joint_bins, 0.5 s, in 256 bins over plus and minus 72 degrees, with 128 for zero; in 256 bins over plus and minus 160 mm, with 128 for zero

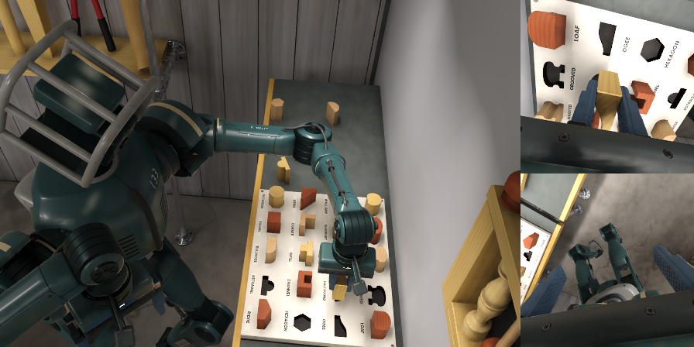R joints 149 53 -103 114 -43 108 -95, 290 -219 367, 0 0 -100, -35 -94 0, 110. L joints 83 33 -73 87 84 -103 -14, 512 163 132, -1 0 -100, -91 -40 1, 25. Torso joints 347. Base. Camera 649 -426 1124, -34 58 -74, 86 51 1

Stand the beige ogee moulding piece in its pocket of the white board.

128 128 128 128 128 128 128 255 124 112 121 108 122 139 126 28 129 128 128 128
